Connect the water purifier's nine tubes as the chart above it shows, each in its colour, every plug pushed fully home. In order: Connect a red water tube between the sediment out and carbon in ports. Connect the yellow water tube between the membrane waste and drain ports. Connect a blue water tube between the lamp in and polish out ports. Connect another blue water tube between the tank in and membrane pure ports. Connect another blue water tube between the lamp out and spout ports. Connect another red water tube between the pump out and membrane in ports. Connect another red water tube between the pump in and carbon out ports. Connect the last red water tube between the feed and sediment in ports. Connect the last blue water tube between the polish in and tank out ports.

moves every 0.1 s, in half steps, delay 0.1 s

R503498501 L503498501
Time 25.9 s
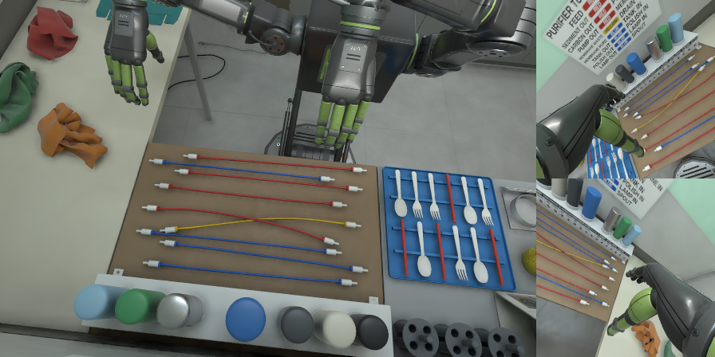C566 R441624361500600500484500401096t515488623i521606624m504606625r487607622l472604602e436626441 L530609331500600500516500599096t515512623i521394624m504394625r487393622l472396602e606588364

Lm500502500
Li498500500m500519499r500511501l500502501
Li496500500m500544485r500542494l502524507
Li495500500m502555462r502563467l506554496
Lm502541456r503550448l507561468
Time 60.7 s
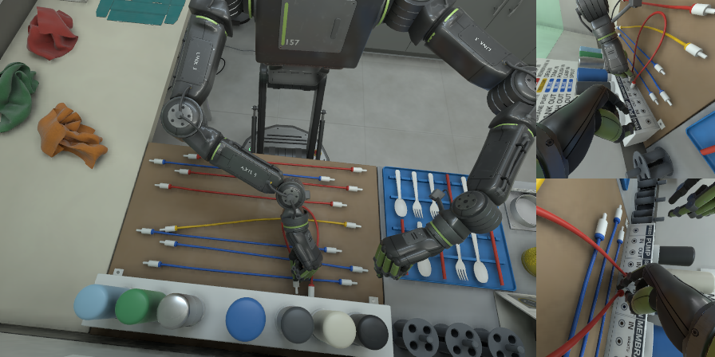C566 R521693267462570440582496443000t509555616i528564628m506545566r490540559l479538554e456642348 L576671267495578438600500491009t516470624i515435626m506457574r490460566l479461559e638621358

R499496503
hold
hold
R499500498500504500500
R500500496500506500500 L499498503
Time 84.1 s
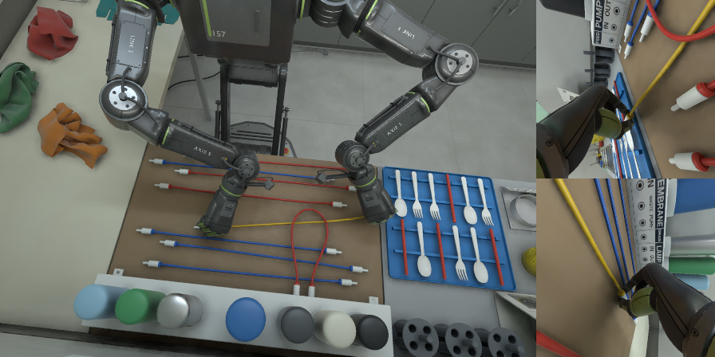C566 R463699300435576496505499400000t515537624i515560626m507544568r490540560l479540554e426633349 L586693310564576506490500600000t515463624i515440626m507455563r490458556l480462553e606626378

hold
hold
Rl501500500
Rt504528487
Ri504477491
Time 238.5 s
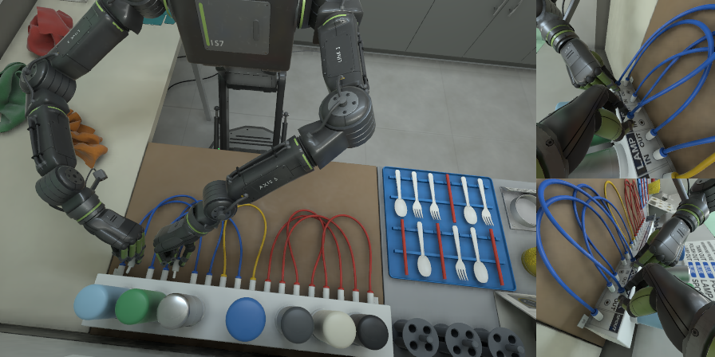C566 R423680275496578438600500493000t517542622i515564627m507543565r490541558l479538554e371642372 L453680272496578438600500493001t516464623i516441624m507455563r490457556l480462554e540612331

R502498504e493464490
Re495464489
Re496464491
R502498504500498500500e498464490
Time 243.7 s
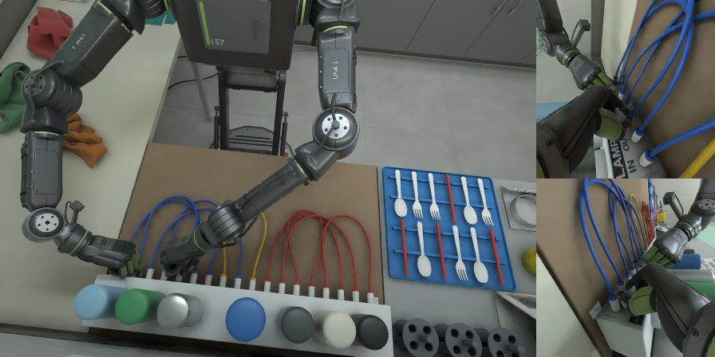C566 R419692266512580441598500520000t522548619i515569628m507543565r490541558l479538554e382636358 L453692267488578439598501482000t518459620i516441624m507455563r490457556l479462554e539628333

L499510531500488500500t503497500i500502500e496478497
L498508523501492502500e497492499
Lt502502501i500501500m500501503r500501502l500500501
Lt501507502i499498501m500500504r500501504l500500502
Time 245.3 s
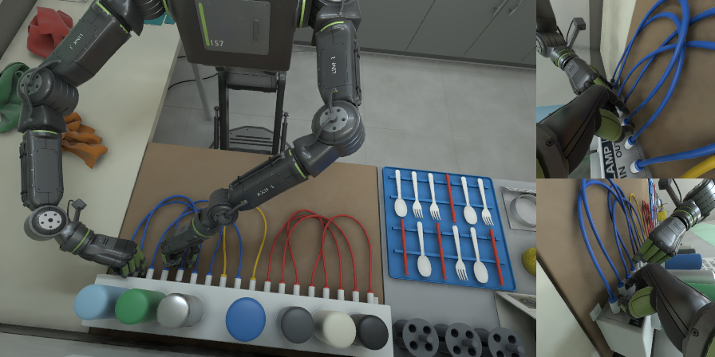C566 R420692267510580441598501518005t520539621i515572626m507543567r490541560l479538555e380635360 L452694273494577436600500491010t515471624i515436625m507457574r490459566l478461559e539622332

R513494533496524500500m499500502r500500504l500500502 L502496504
R513494533494526501500t499499500i500496499m500500502r500500502
R514496531494524501500i500498500m500500502r500500502
R514498524495520498500l500501501
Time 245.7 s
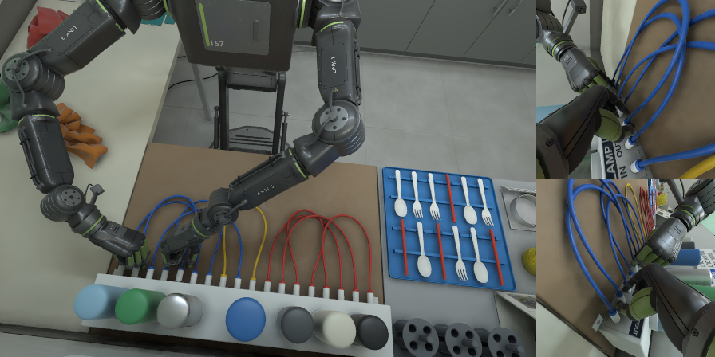C566 R422691272501579438600501504010t516530624i515566626m506543572r490540564l479538558e371632367 L452693273494577436600501491010t515471624i515436625m507457574r490459566l478461559e539621332

R510502517496514497500i500499500
R505506511l500501501
R503504505
hold
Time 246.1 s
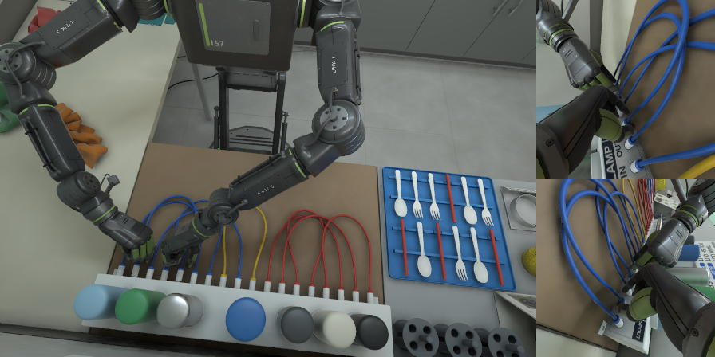C566 R423692276493577436600500490009t515530624i515565626m506543574r490540566l478539559e369629369 L452693273494577436600501491010t515471624i515436625m507457574r490459566l478461559e539621332

hold
R503500501t500503501i501495500 L501496506499498498500t500496500i500504500
R502504499 L501494506
Rt499504500i500495500 Lt499496500i500504500
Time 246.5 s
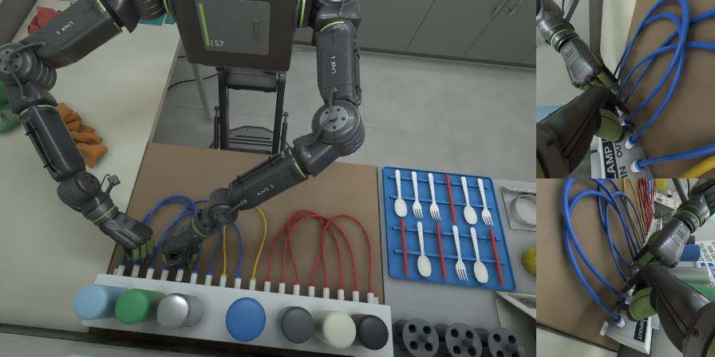C566 R423693276493577436600500490009t515530624i515564625m506543574r490540566l478539559e369629369 L452693273494577436600500492010t515471624i515436625m507457574r490459566l478461559e539622332

Rt499505500i500495500 Lt499496500i500504500
Rt499505500i500495500 Li501504500
Rt500505500i501494500 Lt500496500i500505500
Rt500506500i501494500 Lt500496500i500505500
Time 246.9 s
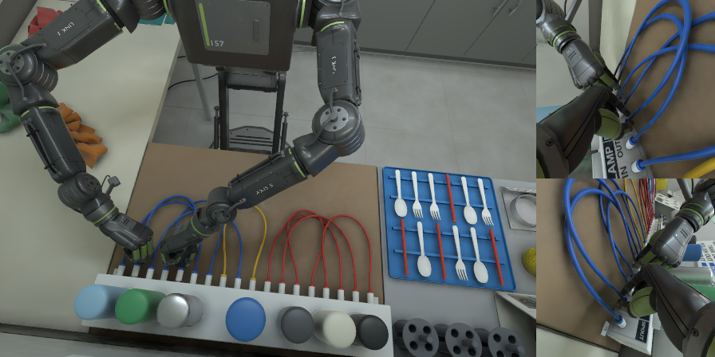C566 R423694276494577436600500490000t515535625i516557626m506543574r490540566l478539559e369630369 L452693273495577436600500492001t515465624i516442625m507457574r490459566l478461559e539622332

Rt500506499i501494499 Lt500495500i500505500
R503496496500498500500t500508499i501493498 L502498499t500495500i501505500
R500496491500496500500t501511497i502491497 L504498494498504501500t500493500i501506499e491492500
R499496489500494500500t502526490i504476490m500500498r500501498l501500498 L506498489t500494499i501507498e491492500
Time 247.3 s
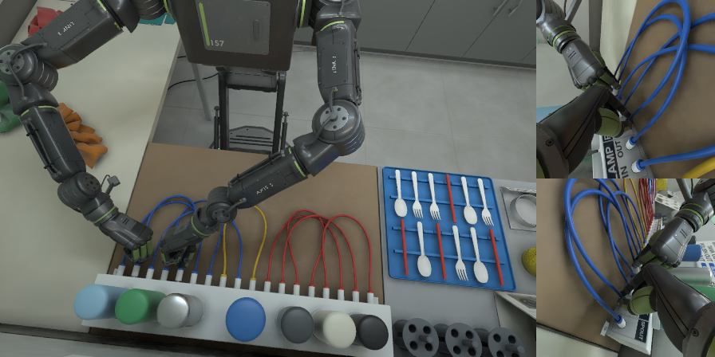C566 R423693276494577436600500491000t515537626i516554626m506543574r490540566l478539559e369630369 L452693273495577436600500492000t515464625i516446626m507457574r490459566l478461559e539621332

R500494487500494500500t504536481i507464480m500500497r500500497 L507498486500504500500t500488496i501510497e488492499
R501496484500496500500t502531486i505470485m500500497l501500497 L508498483500504500500t502473489i505526489m500500497r500500498l501499498e491492500
R500494482498496501500t502525489i504476489m500500497r500500497 L509496481498504501500t504460479i508538478r500500497e493496499
R501494479t501520493i503481493m500500497l500500498 L507496477t505457477i508538476m500500497l501500497e496500502
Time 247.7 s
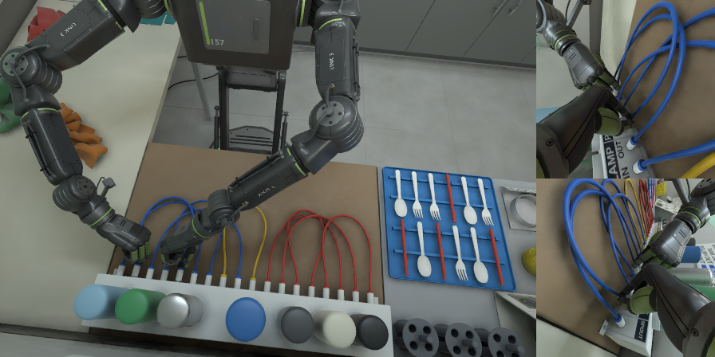C566 R423693275497578437600500495000t516539625i517553626m506543571r490540563l479539557e370632368 L452693273492577437599500488000t515464626i516448626m507457574r490459565l479461559e537620332

R500494476t500514495i502487495l500501498 L506496475t504461481i507533481m500500497r500500497l500500497e498510501
R500494471t499510497i501490497r499501499l500501499 L505498473t503466485i506529485m500500497r500500497
R501498473m500500501r499501501l500500501 L504502476t502471488i504525488m500500497l500500498
Lt502474490i504522490m500500497r500499498l500499498
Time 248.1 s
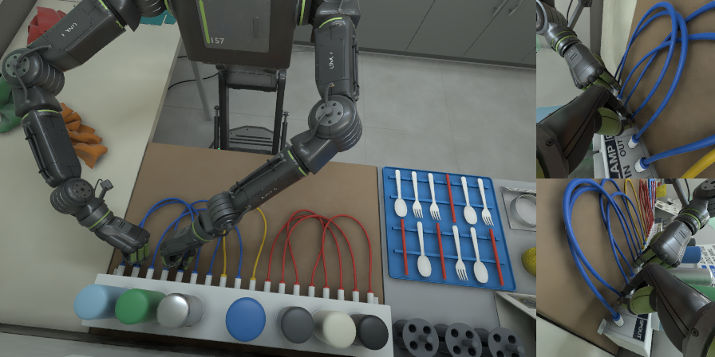C566 R422693274497577437600501496000t516538625i517553626m506543569r490540561l479540555e372633367 L452692271492577437599500487000t516463626i517448626m507457570r490459562l479461556e537621332

R500496476 Lt501480493i503517493m500499498l500499499
Lt500486496i501511496m500499500r500499500l500499500
Lt500487496i502510496m500500502r500500502l500500502
R501496478m500500501r500500501 L506498480m500500503
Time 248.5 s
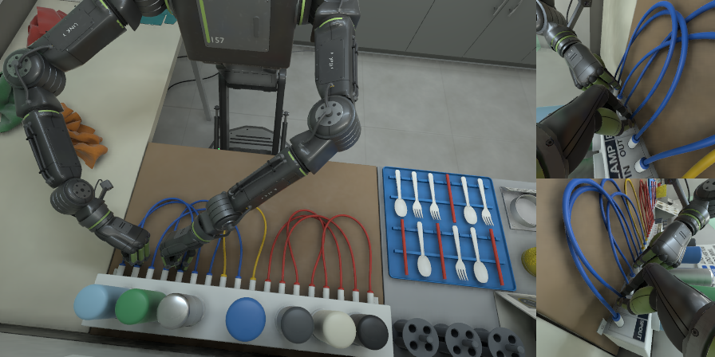C566 R423693274497578437600501497000t516537625i516552626m506543570r490541562l479540556e372633367 L452692271492577437599500487000t516464626i516447626m507456567r490459559l478460554e537622332

R500496491498500501500t500507498i501496499m500500502l500500501 L506498493t500493497i501505498m500500503r500500502e504494498
R502498504500500500500t499498499i499507500m500500503r500500502l500500502 L503500505500500500500t499503499i499496500m500500504r500500502l500500502e511498499
R502498504t499491499i498514500m500500504r500500502l501499503 L503500505t499509499i498489499m500500505
Rt499491499i498517500r500500502l501499502 Lt499510499i498487499r500500502l500500502
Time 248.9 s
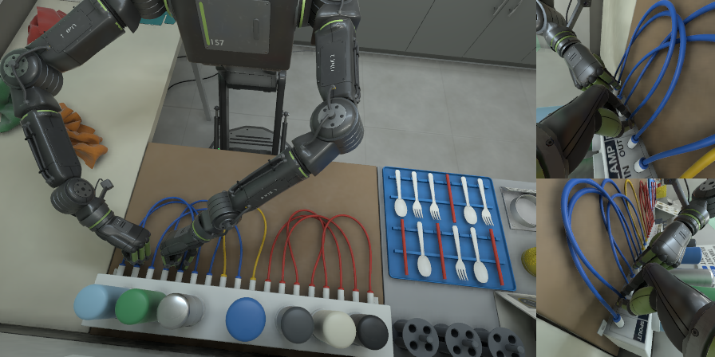C566 R423693275497578437600501497000t516536625i517553626m506543572r490541563l478540557e371632368 L452692272492577437599500487000t516463625i517445626m507456571r490459562l478460556e538621332

Ri499512498 L503494505r500500502l500500502
R504490509i500504499r500499501 L501490511t500503500i500496500
R503472512t500499500i500499500e496480500 L501472513500498500500r500500502e509496500
R501450513i500498500 L505452515i500501500r500501501l501501501e520490500
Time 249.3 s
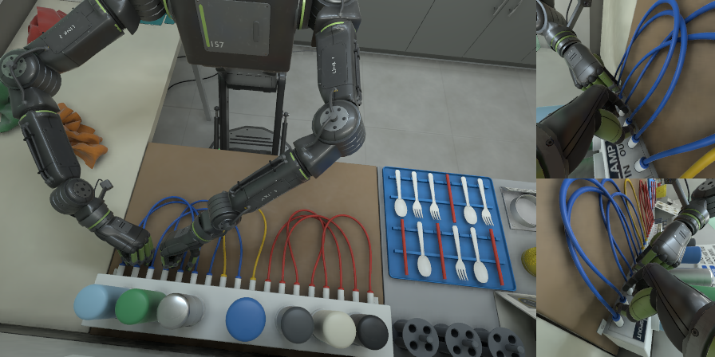C566 R423692275497578437600501497014t515527624i515568625m506543575r490540566l479539559e370632368 L452692272492577437599500487014t515473624i515433625m507456575r490459565l478460559e539621331

R498428523500504500500 L510430526500496500500r500501501e533472500
R496416539 L516416539500494500500
R489408556502504499500 L525410554502494499500
R481408568 L533412566502494499500
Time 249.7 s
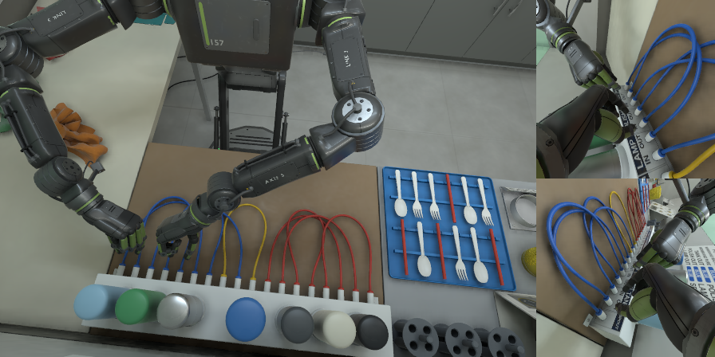C566 R422676281496578437600500495013t515527625i515566625m506543574r490540566l479539559e365622373 L454676278494577437600500491013t515473624i515434625m507456575r490460566l479461560e546615332

R479422569503502501500 L537424564
R481438562 L535440556502498499500
R485456544 L528460540
R491472528500500500500 L519476526
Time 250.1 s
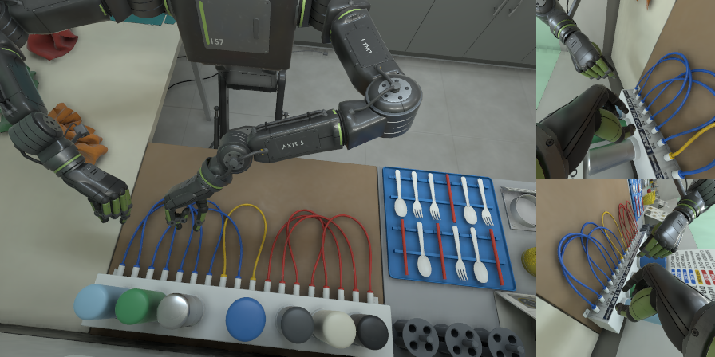C566 R417661295495578438600500493013t515527625i515566625m506543574r490540566l479539559e357615386 L461660291496578437600500493013t515473624i515434625m507456575r490460566l479461560e558607334

R495486513 L510488513
hold
L502498504
hold
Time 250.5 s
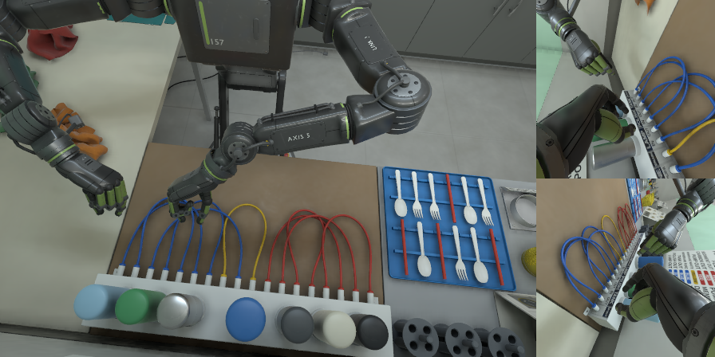C566 R416659298495578438600500493013t515527625i515566625m506543574r490540566l479539559e355614390 L463658293496578438600500493013t515473624i515434625m507456575r490460566l479461560e561605335

hold
hold
hold
hold
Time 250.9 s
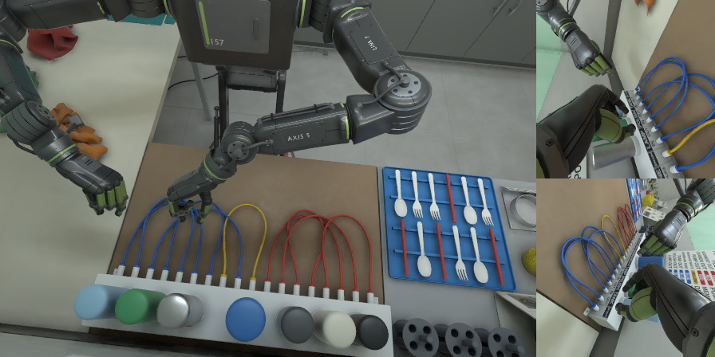C566 R416659298495578438600500493013t515527625i515566625m506543574r490540566l479539559e355614390 L463658293496578438600500493013t515473624i515434625m507456575r490460566l479461560e561605335

hold
hold
hold
hold
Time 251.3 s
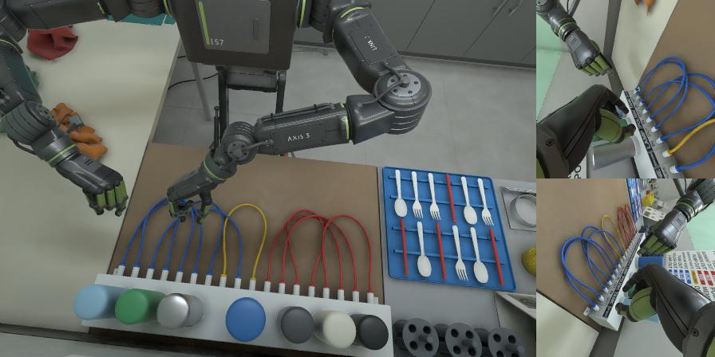C566 R416659298495578438600500493013t515527625i515566625m506543574r490540566l479539559e355614390 L463658293496578438600500493013t515473624i515434625m507456575r490460566l479461560e561605335

done
